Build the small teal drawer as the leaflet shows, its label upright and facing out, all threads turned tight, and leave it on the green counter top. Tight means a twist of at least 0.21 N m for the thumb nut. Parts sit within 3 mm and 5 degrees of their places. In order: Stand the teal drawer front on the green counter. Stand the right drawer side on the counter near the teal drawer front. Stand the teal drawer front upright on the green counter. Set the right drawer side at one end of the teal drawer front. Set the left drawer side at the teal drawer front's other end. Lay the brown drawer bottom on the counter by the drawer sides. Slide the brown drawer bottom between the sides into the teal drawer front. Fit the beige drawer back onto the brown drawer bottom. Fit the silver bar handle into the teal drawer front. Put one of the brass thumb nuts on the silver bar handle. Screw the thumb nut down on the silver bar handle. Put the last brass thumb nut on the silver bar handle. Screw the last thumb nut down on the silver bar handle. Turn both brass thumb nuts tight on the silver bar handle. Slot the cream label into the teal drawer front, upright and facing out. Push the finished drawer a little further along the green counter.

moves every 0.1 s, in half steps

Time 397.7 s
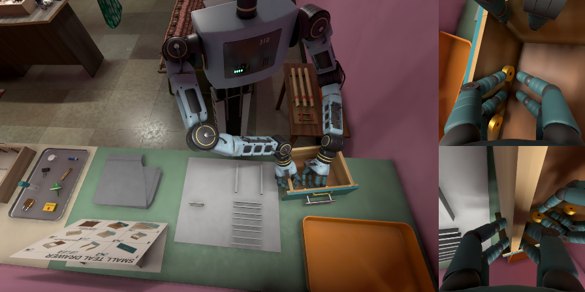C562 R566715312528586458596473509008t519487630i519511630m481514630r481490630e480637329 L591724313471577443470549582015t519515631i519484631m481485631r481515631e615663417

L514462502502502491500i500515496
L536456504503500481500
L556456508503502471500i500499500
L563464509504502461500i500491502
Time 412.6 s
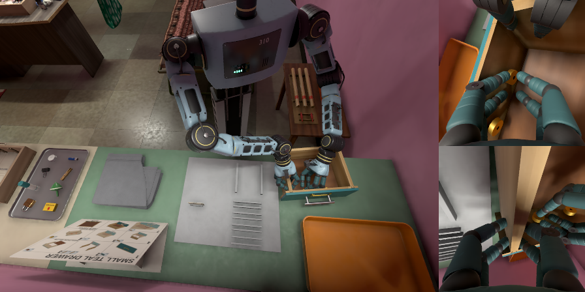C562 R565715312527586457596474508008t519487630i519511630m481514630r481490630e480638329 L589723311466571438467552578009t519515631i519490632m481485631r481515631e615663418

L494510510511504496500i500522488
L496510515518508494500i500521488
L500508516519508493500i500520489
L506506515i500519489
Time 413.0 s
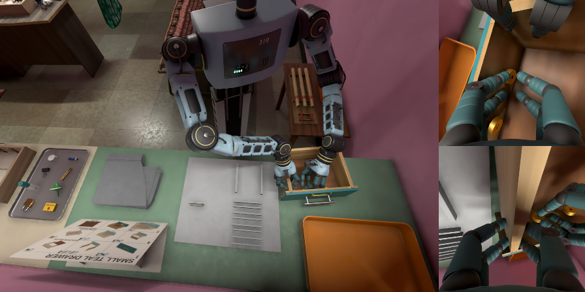C562 R565715312527586458596474508008t519487630i519511630m481514630r481490630e480637329 L589723312465575443469549582008t519515631i519491631m481485631r481515631e616662417

L514512512i500517490
L521518510i500515491
L524514502i500489504
L519514503i500482508
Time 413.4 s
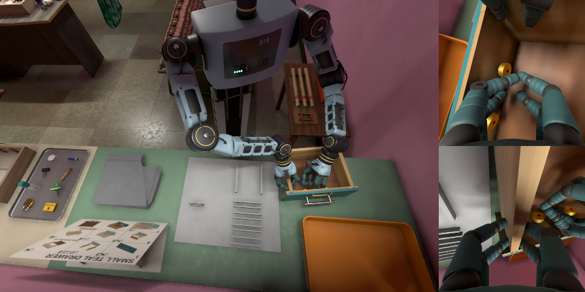C562 R565715312527586458596474508008t518487630i519511630m481514630r481490630e480637329 L592725313466577446471546584000t519516631i519503623m481485631r481515631e616662416

L509512502i500483507
L499508502i500489504
L494504500
R500504500 L490502499
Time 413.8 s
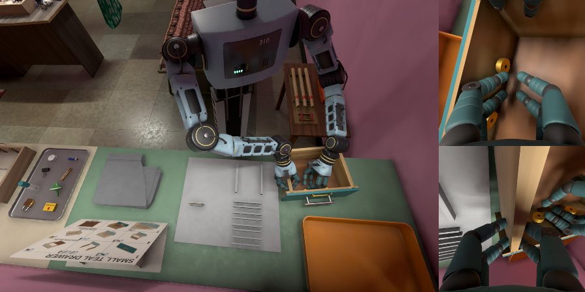C562 R565715312527586457596474509008t518487630i519511630m481514630r481490630e480637329 L593726313466577446471546584011t519515631i519488630m481485631r481515631e616662416

L487502500i500496501
R503506500 L486504498i500495502
L484504497
R506506500 L484504497i500494502
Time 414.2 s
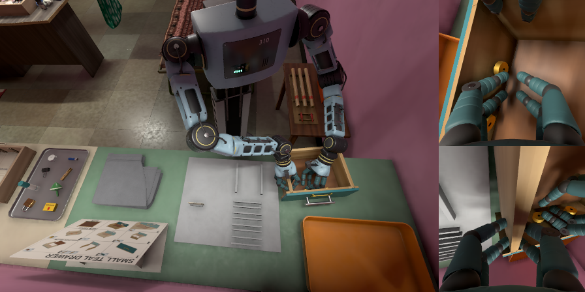C562 R565715312527586457596474509008t518487630i519511630m481514630r481490630e480638329 L591727313466577446471546584011t519515631i519488630m481485631r481515631e616662416

R506508500 L484504497i500493502
R507508501 L487504497
L490504497i500492503
hold
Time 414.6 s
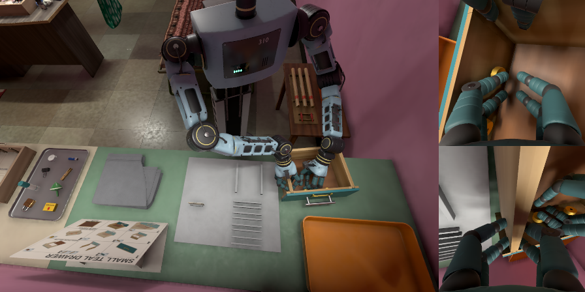C562 R565715312527586457596474508008t518487630i519511630m481514630r481490630e481638330 L589727313466577446471546584012t519515631i519487630m481485631r481515631e615663416

Li500492503
Li500491503
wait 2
L504496501t500502499i500489502m500498500r500502500
L510490503i500488502r500503500
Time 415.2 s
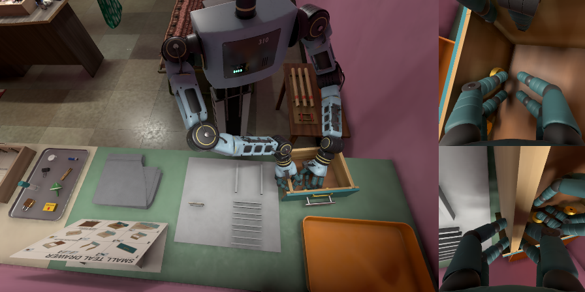C562 R566715312527586457596474509008t518487629i519511630m481514630r481490630e481638330 L589727314466577446471546584015t519516631i519485631m481484631r481515631e615663416

L519482503t500501500i500488502
L524478502i500489502r500501500
L528480500
L530488499i500490501
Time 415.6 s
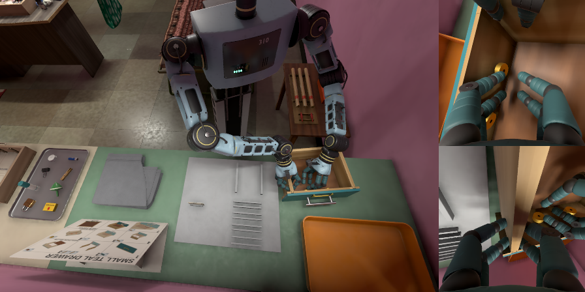C562 R566715312528586457596474509008t518487629i519511630m481514630r481490630e481638330 L592724314466577446472546584019t519517631i519481632m481483631r481517631e617661417

R502508501 L525496498i500491501
L518502497i500498500
L511502499i500506499
Li500508499
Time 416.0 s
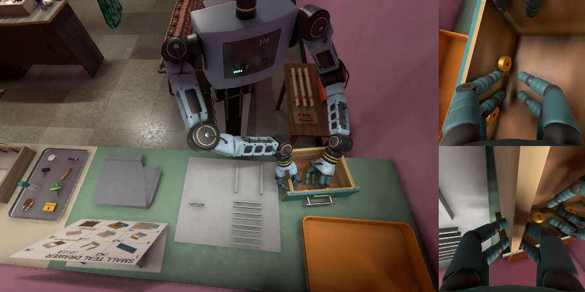C562 R566715312528586457596474509008t518487629i519511630m481514630r481490630e481638330 L595725314466577446471546584023t519517631i519478632m481483631r481517631e618661417

hold
hold
hold
L497500497
L495500493
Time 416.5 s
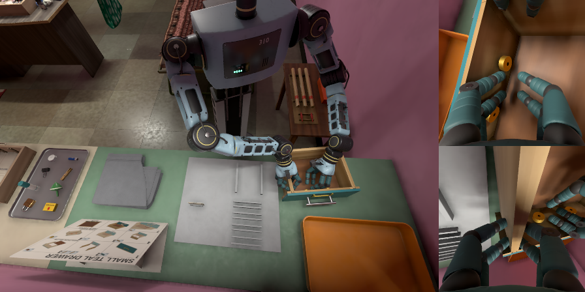C562 R566715312528586457596474509008t518487629i519511630m481514630r481490630e481638330 L595725313466577446471546584018t519517631i519482631m481483631r481517631e618661417

L491500492
L488500493
L485502496
L486504498
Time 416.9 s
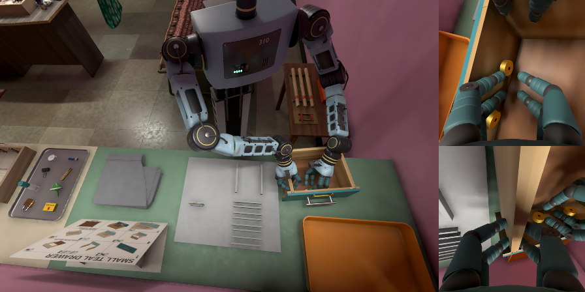C562 R566715312528586457596474509008t518487629i519511630m481514630r481490630e481638330 L593725312466577446471546584018t519517631i519482631m481483631r481517631e617661415

L484504500
L483506501
L482508500
L482508500502502501500i500503499
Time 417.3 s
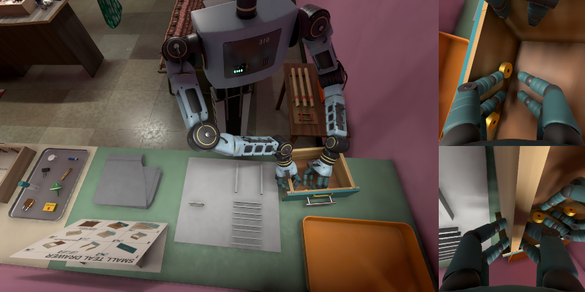C562 R566715312527586457596474509008t518487629i519511630m481514630r481490630e481638330 L592725312466577446471546584021t519517631i519480631m481483631r481517631e616662415

L480510499
L480510499i500505499
Li500507499
Li500508500
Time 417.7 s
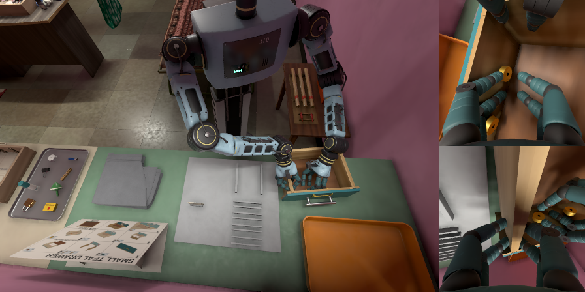C562 R566715312527586457596474509008t518487629i519511630m481514630r481490630e481638330 L591725312465576445471546584022t519517631i519479631m481483631r481517631e616662415

hold
Li500509500
Li500510499
L490510499i500511499
Li500511498
Rm500464475 Li500512498
Li500512498
Li500512498
L487512503i500513498
L486516501
L483518501
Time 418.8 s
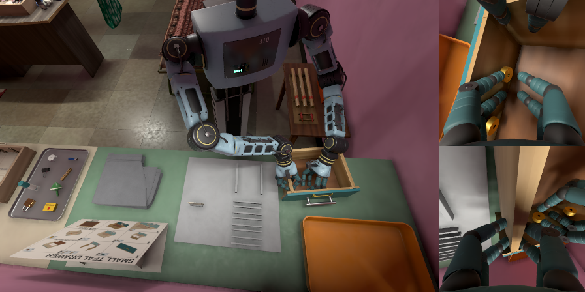C562 R566715312527586457596474509008t518487629i519511630m481514630r481490630e481638330 L591724312465576445470547583020t519517631i519481632m481483631r481517631e615662415

L480520502i500513497
L479522503i500514497
L479522503
L480522502i500515497
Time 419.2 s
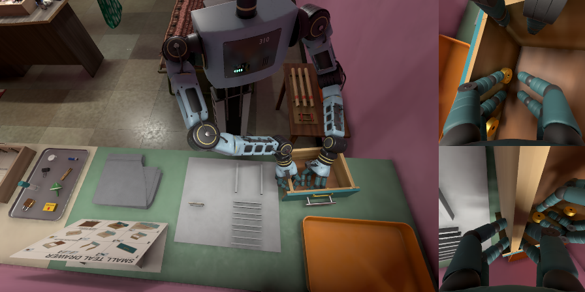C562 R566715312527586457596474509008t518487629i519511630m481514630r481490630e481638330 L590725312465575444470547583021t519517631i519480631m481483631r481517631e615662415

L480522502i500516497
hold
Li500517496
Li500518496
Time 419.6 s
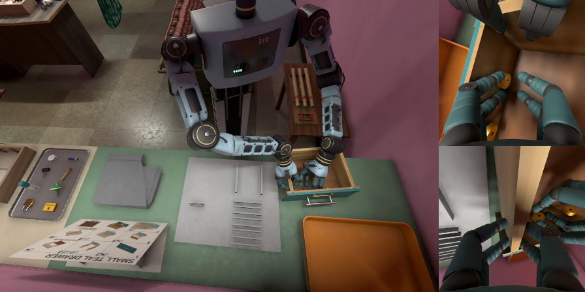C562 R566715312528586457596473509008t518487629i519511630m481514630r481490630e481638330 L588725311465575444470547583019t519517631i519481631m481483631r481517631e614663415

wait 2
Li500517496
hold
Li500515495
Rt500518491i500471482m500471483r500527484 L505512507
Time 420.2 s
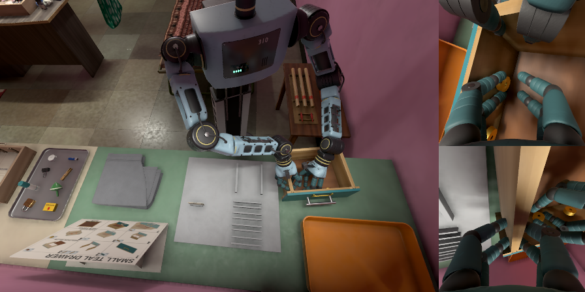C562 R566715312528586457596473509008t518487629i519511630m481514630r481490630e481638330 L587725311465576445471547583017t519517631i519483632m481483631r481517631e614663414

Rt500506498i500489496m500489496r500510496 L505488509
Rt500499500i500501500m500501500r500499500 L507458514i500515494m500499500
Rt500497500i500503500m500503500r500497500 L506416518m500499501
Rt500495500i500504499m500504499r500495500 L504382524i500508496
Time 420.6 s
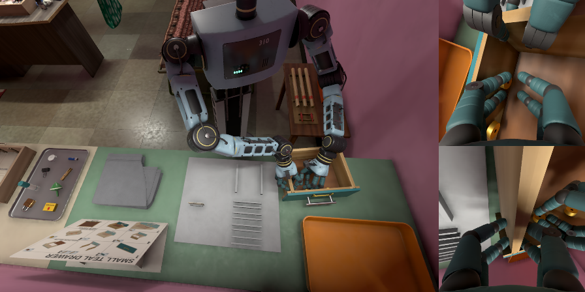C562 R566716312528586458596473509013t518485630i519514631m481517631r481488630e481638330 L588720313465577446471546584006t519517631i519494628m481483631r481517631e617662417

Rt500490501i500511500m500508500r500488501 L508372528502492501500i500492502
Rt500489501i500510500m500506500r500486500 L520376535505482504500i500488504
Rt500494501i500507501m500504501r500490501 L542398546509464511500i500489503m500501499
R497494500t500499500r500497500 L566422558513446516500
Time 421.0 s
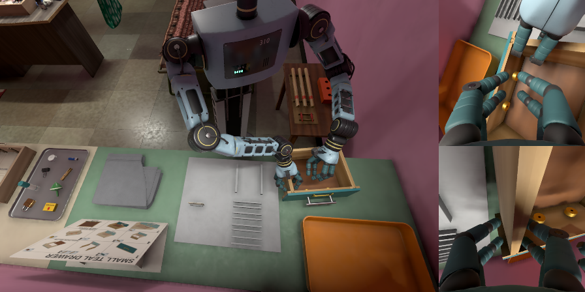C562 R566716312528586458596473509033t518474631i519523631m481523631r481475631e481638330 L591700318469578445463543582014t519517631i519486630m481482632r481517631e624656423

R497474500t500502500 L583440567515434520500
R499448502r500501500 L591446571515428523500
R499422502 L596448573513424524500
R493410502502502501500 L596448573511424525500
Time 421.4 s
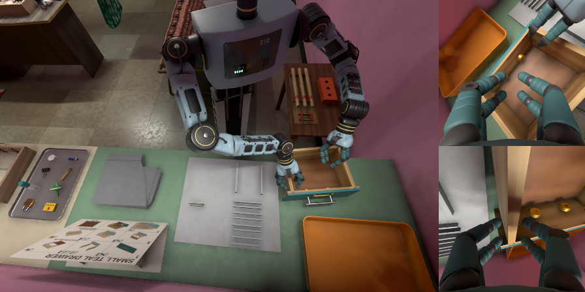C562 R566711312528586458596473509032t518476631i519524631m481524631r481476631e479635328 L604692327479579442433532567017t519517631i519484631m481483631r481517631e628649437

R463420498506516502500e470460477 L596448573507422526500
R429440495510534503500e454470480 L596448573504422527500
R389466493516552503500e433482483 L596448573499422526500
R361486491520566504500 L596450573497424526500
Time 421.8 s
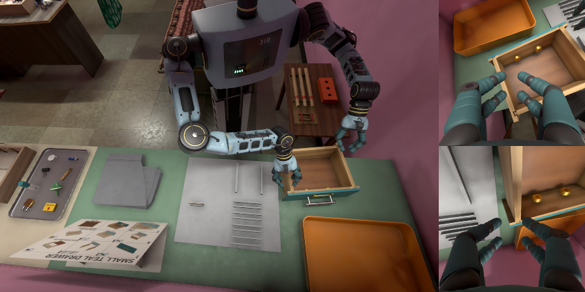C562 R558698311521588458596474493032t518476631i519524631m481524631r481476631e472630324 L622682340495579439405516528017t519517631i519483631m481483631r481517631e626645451

R343498488523574506500 L591454569494428523500
R336504487525580505500 L582458564493434520500
R333506488526580503500 L568466552494446516500
R333506488526580501500e385494519 L550474540497458513500
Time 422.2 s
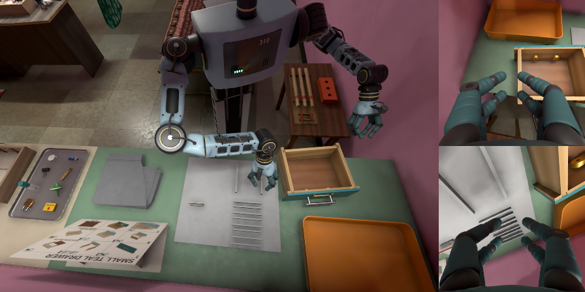C562 R532698309503594466585479451032t518476631i519524631m481524631r481476631e455630325 L636675351508576436400503491017t519517631i519483631m481483631r481517631e616649459

R333506488525580498500e380488528 L529484524499474507500
R333506488522580495500e377482538 L513492513500486503500
R331506486522580492500e375478549 L503496505
R330506488522580490500e376472561
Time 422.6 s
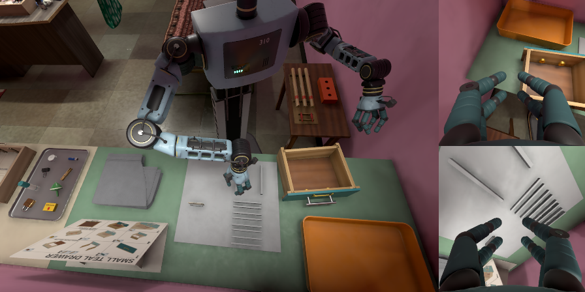C562 R505699307494598480554486417032t518476631i519524631m481524631r481476631e434628330 L640673354513576437402500480017t519517631i519483631m481483631r481517631e614650460

R330506488522580487500e378464570
R332504489520580485500
R340504488516576484500
R356510491514568486500
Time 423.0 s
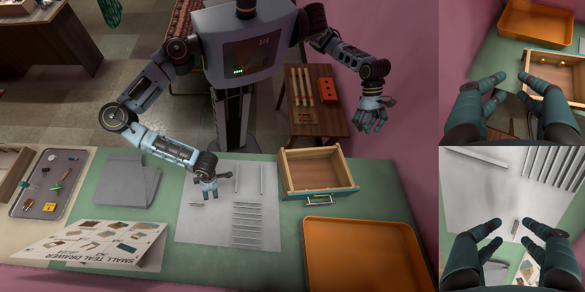C562 R477700305496600494511495401032t518476631i519524631m481524631r481476631e415622342 L640673354513576437402500480017t519517631i519483631m481483631r481517631e614650460

R396532494509550489500
R437552497507530495500
R473548498
R490528499500504500500
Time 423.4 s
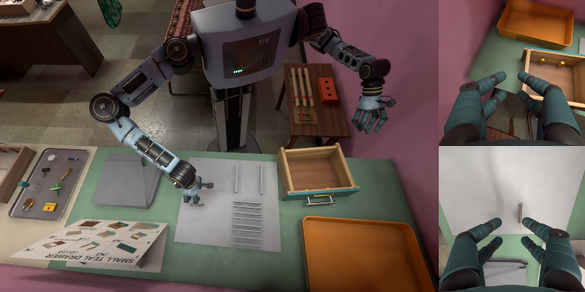C562 R464707303500600500489500401032t518476631i519524631m481524631r481476631e410620348 L640673354513576437402500479017t519517631i519483631m481483631r481517631e614650460

hold
hold
hold
R500500503
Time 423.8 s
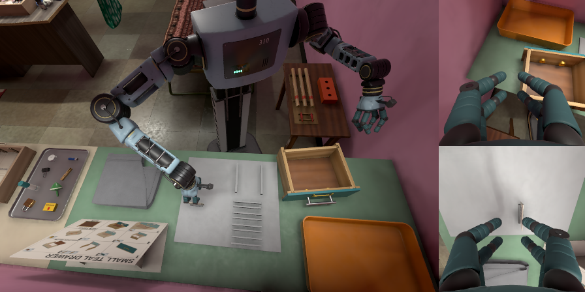C562 R463708303500600499488499401032t518476631i519524631m481524631r481476631e410620348 L640673354513576437402500480017t519517631i519483631m481483631r481517631e614650460

hold
hold
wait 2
R502500501
hold
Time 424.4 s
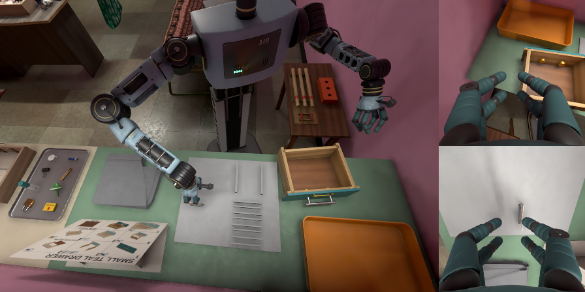C562 R463708303500600499488499401032t518476631i519524631m481524631r481476631e410620348 L640673354513577437402500480017t519517631i519483631m481483631r481517631e614650460

R502500501 L500500503
hold
R500498503
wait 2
R496518492
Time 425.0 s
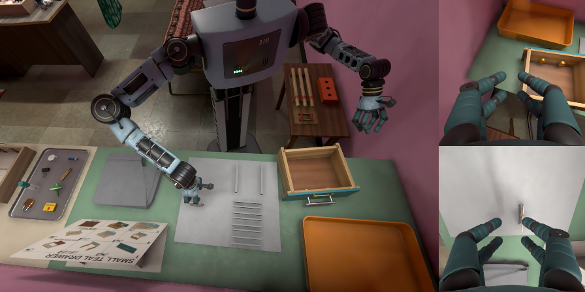C562 R464708303500600499488499401032t518476631i519524631m481524631r481476631e410621348 L640673354513577437402500480017t519517631i519483631m481483631r481517631e614650460

R494536479
R492554470
R490558465
R491556474
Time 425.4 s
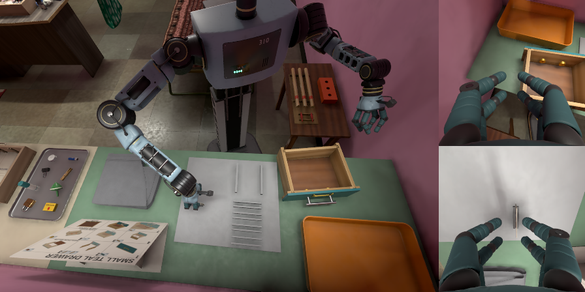C562 R462717298500600500488500401032t518476631i519524631m481524631r481476631e413624345 L640673354513577437402500480017t519517631i519483631m481483631r481517631e614650460

R494550482
R495544493
R497538497
R499524502
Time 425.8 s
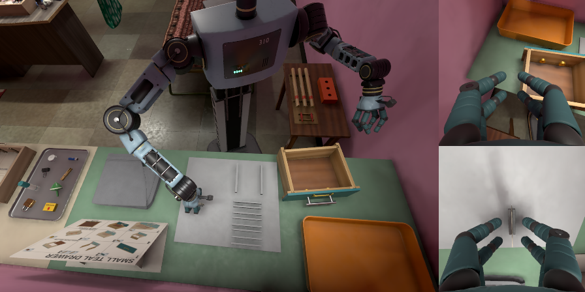C562 R462724297500600499488499401032t518476631i519524631m481524631r481476631e416628344 L640673354513577437402500480017t519517631i519483631m481483631r481517631e614650460

hold
hold
R499500502
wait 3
Rt500504501i500494500m500495500r500504501
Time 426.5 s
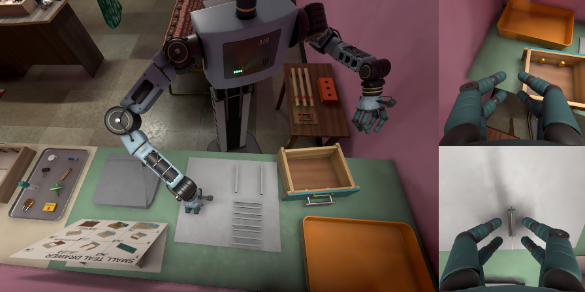C562 R462725297500600499488499401031t518477631i519524631m481524631r481476631e417629344 L640673354513577437402500480017t519517631i519483631m481483631r481517631e614650460

hold
Rt500504500i500494500m500495500r500505500
Rt500506500i500494500m500495500r500506500
Rt500506500i500494500m500495500r500506500
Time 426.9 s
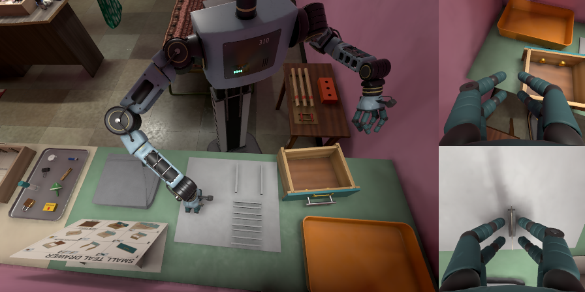C562 R462725297500600499488499401018t518483631i519517631m481518631r481482631e417629344 L640673354513577437402500480017t519517631i519483631m481483631r481517631e614650460

Rt500505500i500494500m500495500r500506500
Rt500506500i500494500m500495500r500506500
Rt500505500i500494500m500495500r500506500
Rt500505500i500494500m500495500r500506500
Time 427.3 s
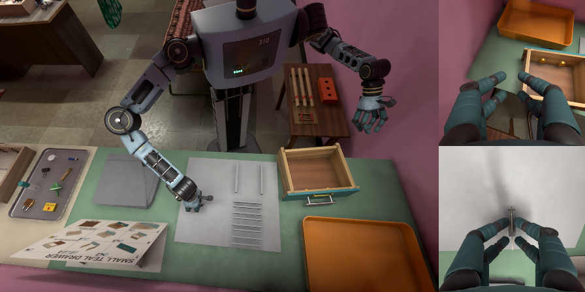C562 R462725297500600499488499401004t518490631i519510631m481512631r481489631e417629344 L640673354513577437402500480017t519517631i519483631m481483631r481517631e614650460

Rt500506500i500494500m500495500r500506500
R500494500t500506500i500495500m500495500r500506500
R500474500t500501500i500499500m500495500
R500446500t500506497i500490495m500492496r500508496
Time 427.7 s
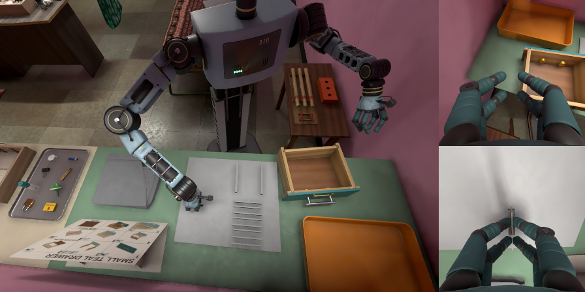C562 R462723296500600499488499401000t518493632i519508632m481508632r481493632e416628344 L640673354513577437402500480017t519517631i519483631m481483631r481517631e614650460

R500412503t500515491i500475485m500478487r500522486e475460511
R502386504500498500500t500524485i500464474m500467476r500534475e471450512
R509376502500488500500t500525483i500463470m500465473r500535472
R518382500500474500500
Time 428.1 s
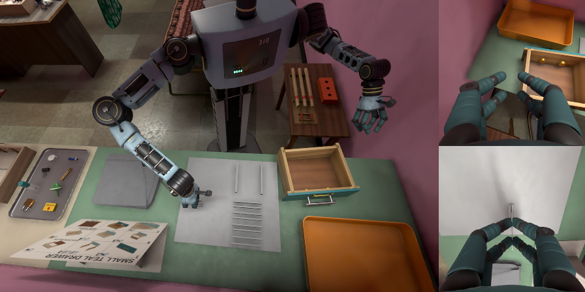C562 R462705296500600498492498400000t518495630i519506631m481506630r481495630e412621346 L640673354513577437402500479017t519517631i519483631m481483631r481517631e614650460

R534416497503454500500r500534473
R548450493503438500500t501524485i500464472
R559478492502424501500
R562488492500420500500
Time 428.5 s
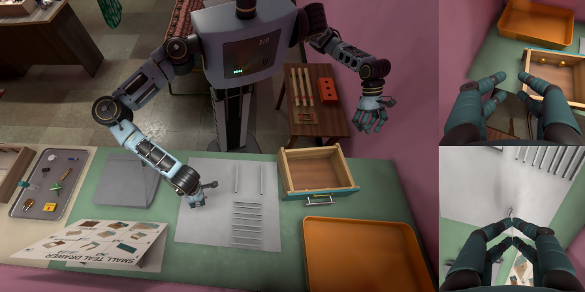C562 R470697295500600499526499404000t519495630i519506631m481506630r481495630e413619344 L640673354513577437402500479017t519517631i519483631m481483631r481517631e614650460

R562492492500418500500
R560492493500416500500
R562492492500416500500e540506465
R562492492498416499500e542504465
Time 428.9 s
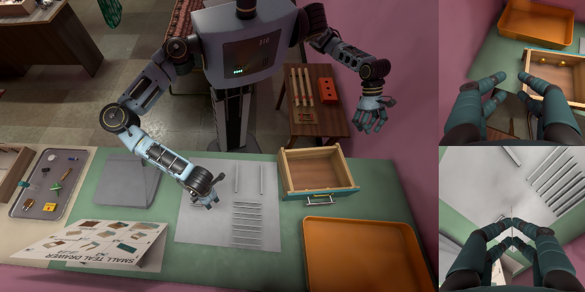C562 R480696294500600500568499427000t519495630i519506631m481506630r481495630e419621338 L640673354513577437402500479017t519517631i519483631m481483631r481517631e614650460

R562494492500418500500e544504466
R563494493500418500500e545506468
R563494493500418500500e547506469
R563492493498416499500e546504470
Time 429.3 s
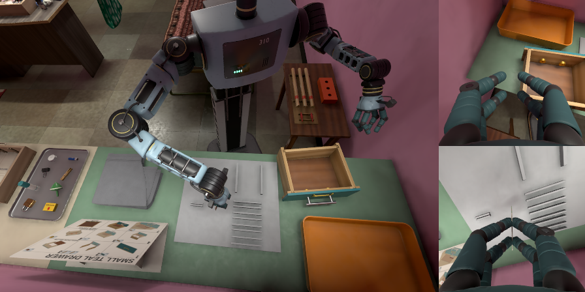C562 R491695292500600500594500466000t519495630i519506631m481506630r481495630e427622333 L640673354513577437402500479017t519517631i519483631m481483631r481517631e614650460

R560492493498416499500
R560492493498416499500
R560492493500418500500
R562492492500418500500
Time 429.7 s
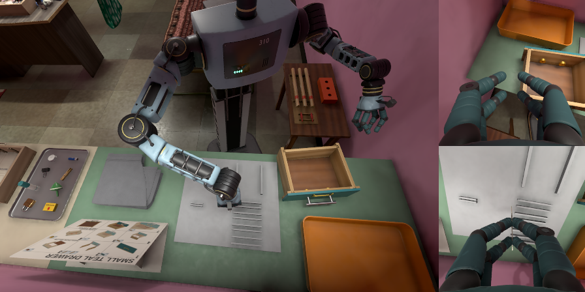C562 R501694291501600500599499513000t519495630i519506631m481506630r481495630e434623328 L640673354513577437402500479017t519517631i519483631m481483631r481517631e614650460

R562492492500418500500
R562492492498416499500t500523485i500463471
R560492493498416499500
R560492493498418499500e558494481
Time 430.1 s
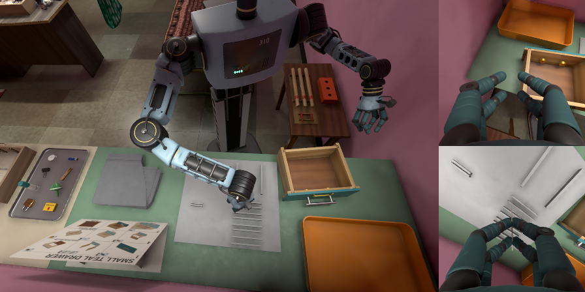C562 R512692289500600501582499557000t518495630i519505631m481506630r481495630e444623325 L640673354513577437402500479017t519517631i519483631m481483631r481517631e614650460

R556494492500422500500e558492484
R550494493500430500500
R541494495500442500500
R530496499498456499500
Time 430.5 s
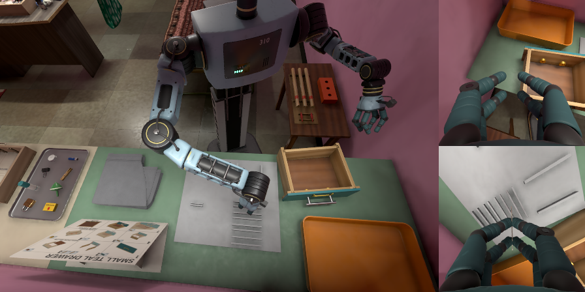C562 R520692288500600501554499584000t518495630i519505631m481506630r481495630e453622322 L641674354513577437402500479017t519517631i519483631m481483631r481517631e614650460

R517496499498474499500
R507498501
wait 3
R497498500500500500500
B500500501
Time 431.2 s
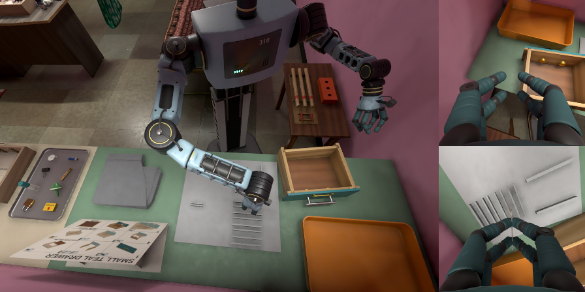C562 R522692288500600501547499588000t518495630i519505631m481506630r481495630e455622322 L640673354513577437402500479017t519517631i519483631m481483631r481517631e614650460

B501500508
B504501520
B507501535
R502500501 B509501548
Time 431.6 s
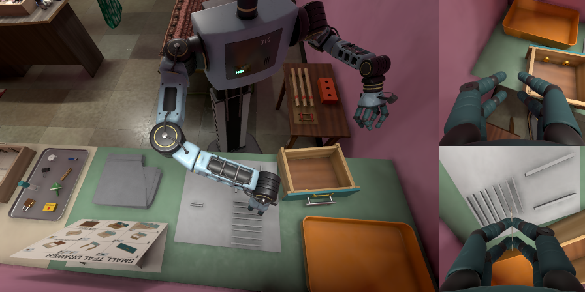C562 R527691287500600501544499590000t518495630i519505631m481506630r481495630e461622318 L643673358516576437403500476017t519517631i519483631m481483631r481517631e613650464

B511502560
B513503568
B514503573
B514502575
